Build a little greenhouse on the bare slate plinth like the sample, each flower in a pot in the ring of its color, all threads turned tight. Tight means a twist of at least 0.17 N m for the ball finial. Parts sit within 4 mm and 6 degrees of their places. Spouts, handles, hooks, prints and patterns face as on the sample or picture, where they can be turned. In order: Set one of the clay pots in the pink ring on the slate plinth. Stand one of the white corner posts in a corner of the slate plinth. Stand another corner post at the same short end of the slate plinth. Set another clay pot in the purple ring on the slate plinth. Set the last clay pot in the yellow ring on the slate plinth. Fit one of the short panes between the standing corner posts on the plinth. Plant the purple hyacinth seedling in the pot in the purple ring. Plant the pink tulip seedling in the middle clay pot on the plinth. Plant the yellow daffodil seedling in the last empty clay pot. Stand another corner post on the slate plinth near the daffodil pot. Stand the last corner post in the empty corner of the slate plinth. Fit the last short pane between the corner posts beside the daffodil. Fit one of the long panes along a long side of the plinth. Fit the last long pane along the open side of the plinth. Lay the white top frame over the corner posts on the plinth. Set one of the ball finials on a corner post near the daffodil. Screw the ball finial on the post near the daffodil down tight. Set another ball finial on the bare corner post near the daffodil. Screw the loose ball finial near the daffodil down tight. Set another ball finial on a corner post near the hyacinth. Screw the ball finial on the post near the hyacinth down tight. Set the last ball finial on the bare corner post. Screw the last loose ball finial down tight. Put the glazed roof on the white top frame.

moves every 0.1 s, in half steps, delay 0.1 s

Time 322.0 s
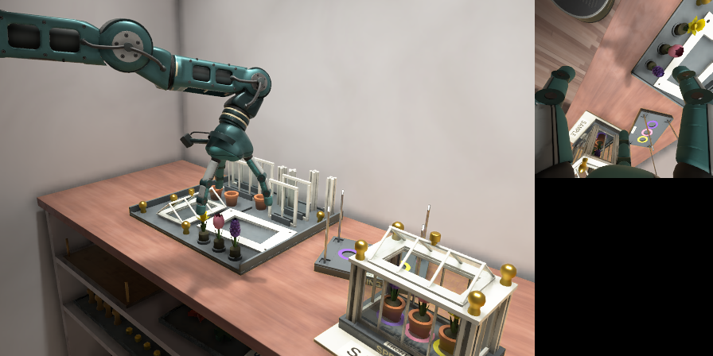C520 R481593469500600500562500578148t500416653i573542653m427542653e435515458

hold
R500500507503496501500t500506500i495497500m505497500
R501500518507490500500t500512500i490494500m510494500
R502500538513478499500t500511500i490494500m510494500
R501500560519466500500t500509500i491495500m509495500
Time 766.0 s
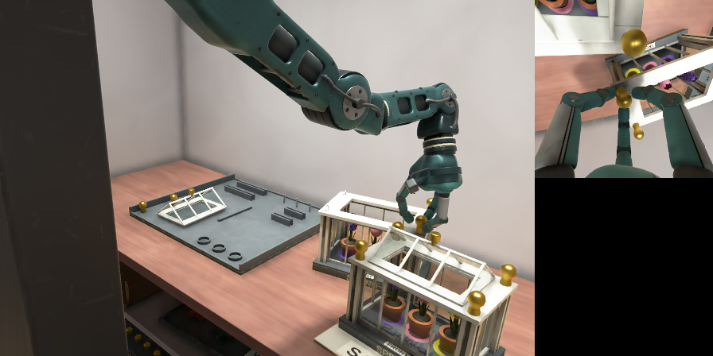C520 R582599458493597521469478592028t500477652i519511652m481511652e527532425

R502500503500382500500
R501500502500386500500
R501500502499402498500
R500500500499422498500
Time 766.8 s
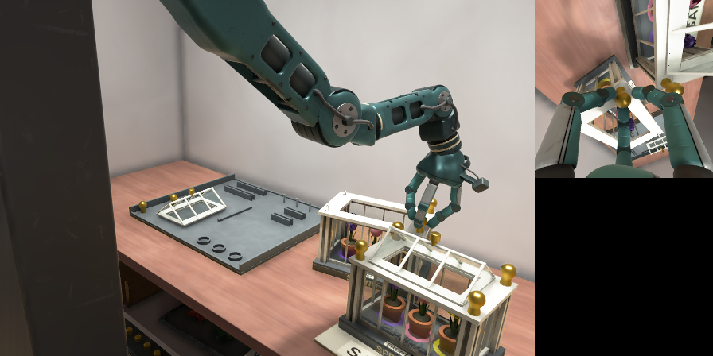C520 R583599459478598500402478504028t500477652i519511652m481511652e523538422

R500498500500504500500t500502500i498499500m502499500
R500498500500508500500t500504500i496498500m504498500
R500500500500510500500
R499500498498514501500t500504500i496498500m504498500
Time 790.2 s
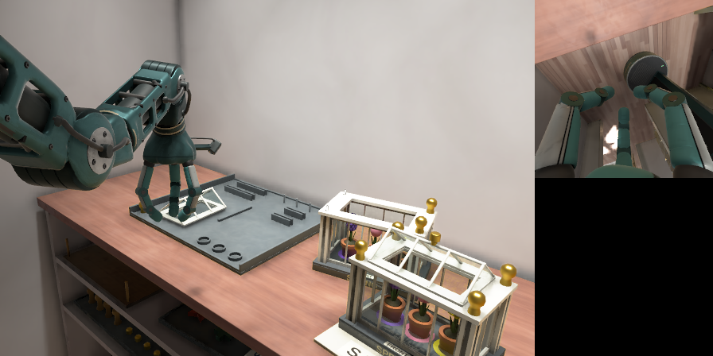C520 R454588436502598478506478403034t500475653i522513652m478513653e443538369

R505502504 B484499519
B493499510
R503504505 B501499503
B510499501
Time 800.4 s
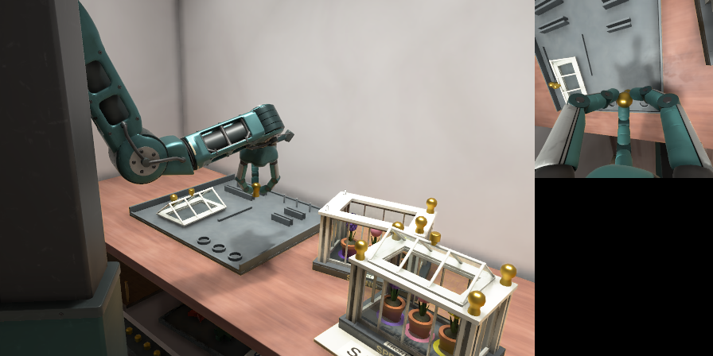C520 R497600507495594534512534407019t500483652i516509652m485509653e444561440

R594474447
R594474447
R593478448499502498500
R588480451
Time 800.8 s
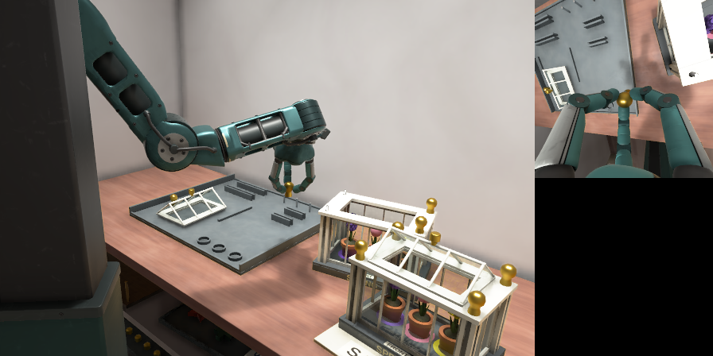C520 R517595496495594534511535407019t500483652i516509652m485509653e459553439

R575490457
R559502466
R541510475
R526512484
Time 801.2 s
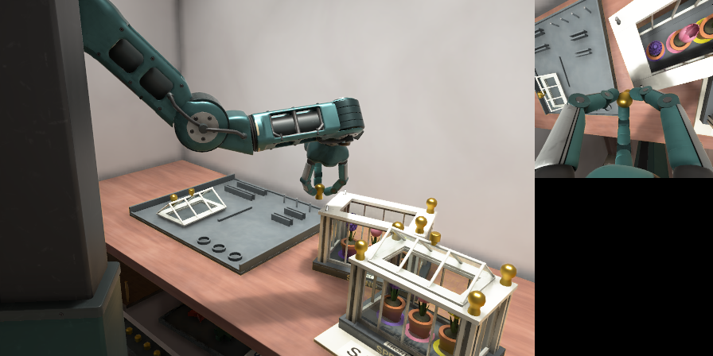C520 R533593486496594534511534407019t500483652i516509652m485509653e473544436

R514510492
hold
hold
hold
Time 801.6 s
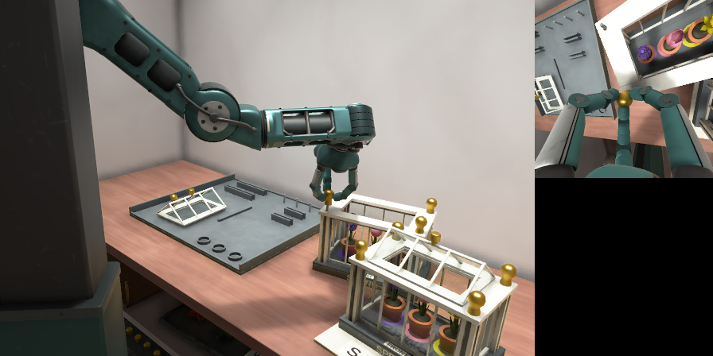C520 R537595484496594534511534407019t500483652i516509652m485509653e476540436

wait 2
R497502502497500499500t500508497i488494494m512494494
R498504504496500498500i488494494m512494494
R498508504i488494494m512494494
R498512501i488494494m512494494
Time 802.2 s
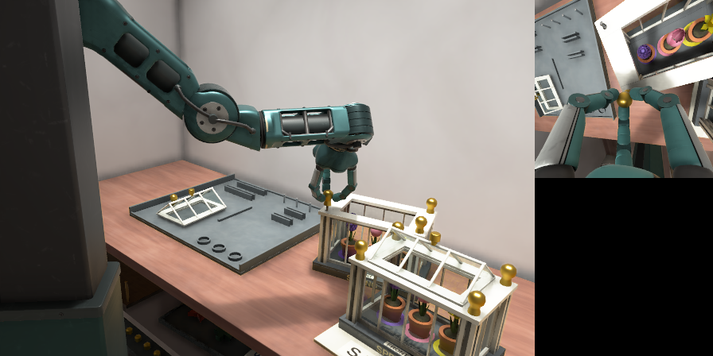C520 R537596485497594533511533406019t500483653i516509652m485509653e476541436

R500516500i488494494m512494494
R500512500i488494494m512494494
R500506500i488494494m512494494
Ri488494494m512494494
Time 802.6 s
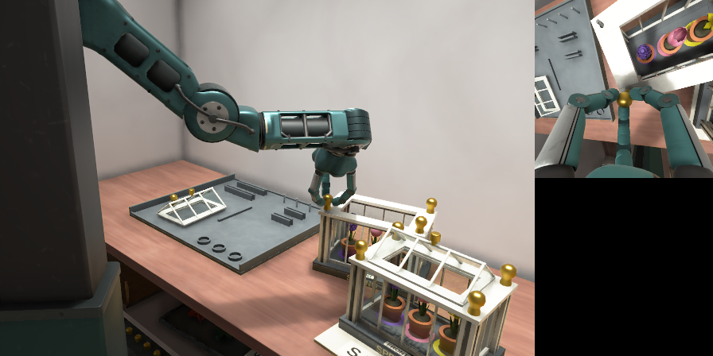C520 R537598485497595532511532406019t500483653i516509652m485509653e476540436

Ri488494494m512495494
Ri488494494m512495494
Ri488494494m512495494
Ri488494494m512495494
Ri488494494m512495494
Ri488494494m512495494
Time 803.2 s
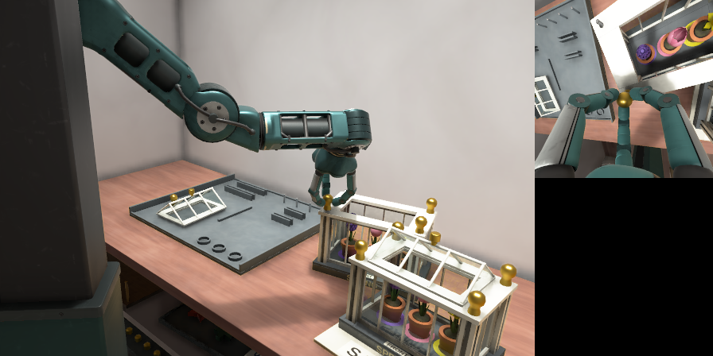C520 R537599485497595533511533406019t500483653i516509652m485509652e476540436

R498502501500502500500i488494494m512495494
R498502501500514500500i488494494m512495494
R498502501500526500500i488494494m512495494
R497502502500544500500i488494494m512495494
R497504502498560501500i488494494m512495494
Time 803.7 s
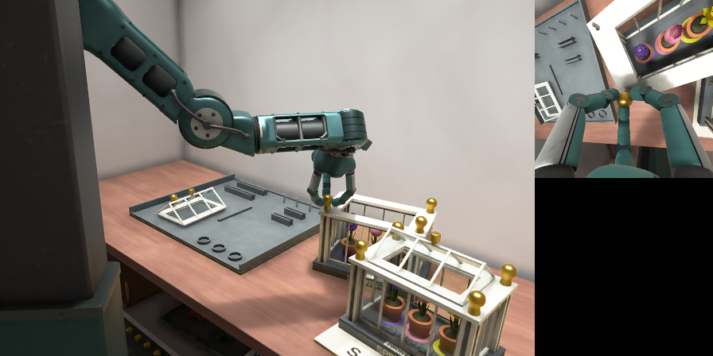C520 R537599485500594533503533406019t500483653i516509652m485509652e472544436

R496504500498582501500i488494494m512495494
R494504501498598501500i488494494m512495494
R495504503499592498500i488494494m512495494
R497502502501574497500t500509496i488494494m512495495
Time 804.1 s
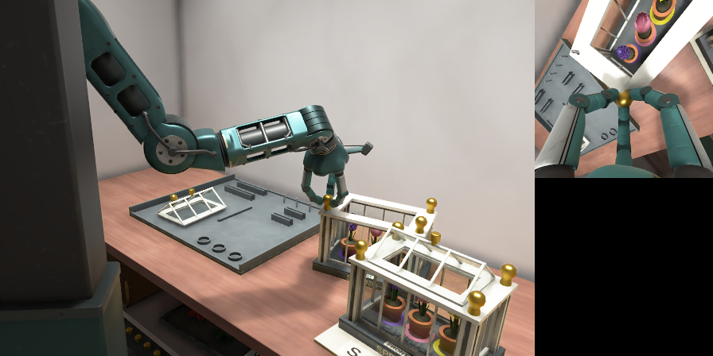C520 R537599485516595527453531418018t500483653i516509652m485508652e456556436

R498502501502542499500i488494494m512495495
R500502500500516500500i488494494m512495495
Ri488494494m512495494
Ri488494494m512495494
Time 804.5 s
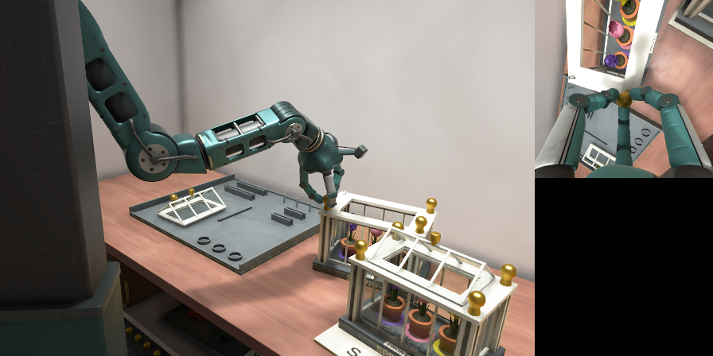C520 R537599485525595520428532438019t500483653i516509652m485509652e449559438

Rt500506497i491496496m509496496
R500502500498494501500t500502499i497499499m503499499
R500502500495486503500t500499500i501500500m499500500
R502502499491476505500t500499500m499501500
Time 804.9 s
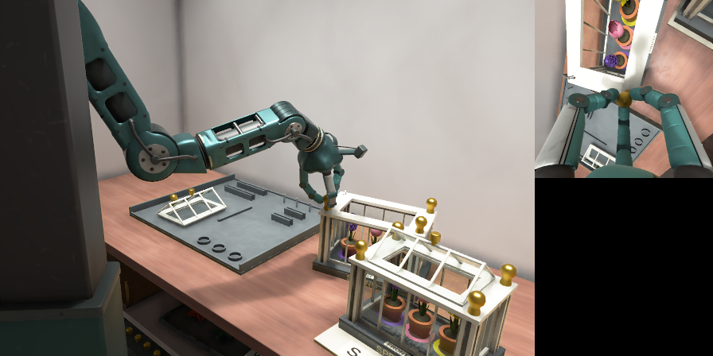C520 R536599485525595520429532437019t500482653i516510652m485509652e449559438

R502502499487464506500t500498500i501501500m498501500
R503500501485450507500t500498500i502501500m498501500
R503500501484436508500t500498500i503502500m497502500
R503500501479418508500
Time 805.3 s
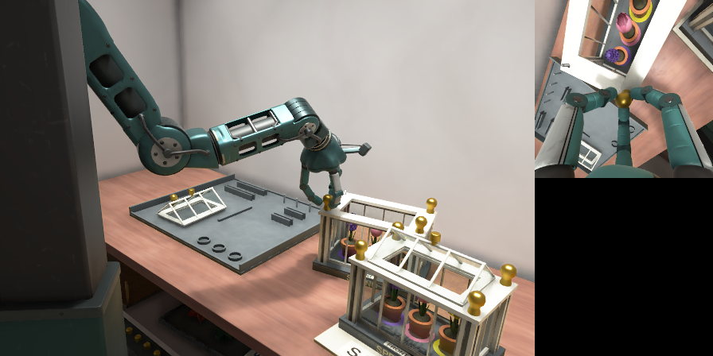C520 R536599485516597517446523419024t500479653i518510652m483510653e456555439

R504498500475402506500t500498500i501500500
R504498502473392502500t500499499
R502500503473390498500
R499500505474390492500
